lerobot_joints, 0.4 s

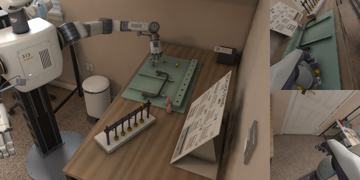R joints 91 71 -69 134 -112 103 -100, 443 -298 241, 0 0 -100, 91 -41 0, 96, tips 15 -12 123, 21 106 124, 4 106 125, -13 107 122, -28 104 102. L joints 129 113 -124 64 113 -83 -87, 273 700 30, 0 0 -100, -77 64 0, 26, tips 15 -26 125, 24 -67 126, 6 -68 125, -10 -40 66, -21 -39 60. Torso joints 634. Base. Camera 1135 -402 897, -54 57 -62, 73 68 -1
{"right_j1.pos": 91.5, "right_j2.pos": 70.9, "right_j3.pos": -68.9, "right_j4.pos": 134.3, "right_j5.pos": -111.6, "right_j6.pos": 102.7, "right_j7.pos": -99.6, "right_grip.pos": 100, "right_thumb_x.pos": 14.9, "right_thumb_y.pos": -12.0, "right_thumb_z.pos": 123.1, "right_index_x.pos": 21.1, "right_index_y.pos": 105.6, "right_index_z.pos": 124.2, "right_middle_x.pos": 4.0, "right_middle_y.pos": 106.3, "right_middle_z.pos": 125.3, "right_ring_x.pos": -12.5, "right_ring_y.pos": 106.7, "right_ring_z.pos": 121.6, "right_little_x.pos": -28.1, "right_little_y.pos": 104.4, "right_little_z.pos": 102.2, "left_j1.pos": 129.0, "left_j2.pos": 113.1, "left_j3.pos": -124.2, "left_j4.pos": 64.4, "left_j5.pos": 113.2, "left_j6.pos": -83.1, "left_j7.pos": -87.5, "left_grip.pos": 27, "left_thumb_x.pos": 15.1, "left_thumb_y.pos": -26.3, "left_thumb_z.pos": 124.5, "left_index_x.pos": 24.0, "left_index_y.pos": -67.3, "left_index_z.pos": 125.5, "left_middle_x.pos": 6.4, "left_middle_y.pos": -67.8, "left_middle_z.pos": 125.4, "left_ring_x.pos": -9.6, "left_ring_y.pos": -40.0, "left_ring_z.pos": 65.8, "left_little_x.pos": -21.1, "left_little_y.pos": -39.1, "left_little_z.pos": 59.7, "t1.pos": 634.0, "forward.pos": 0.0, "left.pos": 0.0, "turn_left.pos": 0.0}

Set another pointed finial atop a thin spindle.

{"right_j1.pos": 91.5, "right_j2.pos": 70.9, "right_j3.pos": -68.9, "right_j4.pos": 134.3, "right_j5.pos": -111.6, "right_j6.pos": 102.7, "right_j7.pos": -99.6, "right_grip.pos": 100, "right_thumb_x.pos": 14.9, "right_thumb_y.pos": -12.0, "right_thumb_z.pos": 123.1, "right_index_x.pos": 21.1, "right_index_y.pos": 105.6, "right_index_z.pos": 124.3, "right_middle_x.pos": 3.9, "right_middle_y.pos": 106.3, "right_middle_z.pos": 125.3, "right_ring_x.pos": -12.6, "right_ring_y.pos": 106.7, "right_ring_z.pos": 121.6, "right_little_x.pos": -28.1, "right_little_y.pos": 104.3, "right_little_z.pos": 102.2, "left_j1.pos": 129.6, "left_j2.pos": 113.1, "left_j3.pos": -125.8, "left_j4.pos": 63.9, "left_j5.pos": 113.6, "left_j6.pos": -82.2, "left_j7.pos": -88.3, "left_grip.pos": 25, "left_thumb_x.pos": 15.0, "left_thumb_y.pos": -29.3, "left_thumb_z.pos": 124.5, "left_index_x.pos": 24.0, "left_index_y.pos": -64.4, "left_index_z.pos": 125.6, "left_middle_x.pos": 6.4, "left_middle_y.pos": -65.3, "left_middle_z.pos": 125.4, "left_ring_x.pos": -9.7, "left_ring_y.pos": -40.2, "left_ring_z.pos": 65.3, "left_little_x.pos": -20.8, "left_little_y.pos": -39.0, "left_little_z.pos": 59.8, "t1.pos": 634.0, "forward.pos": 0.0, "left.pos": -0.1, "turn_left.pos": 0.0}
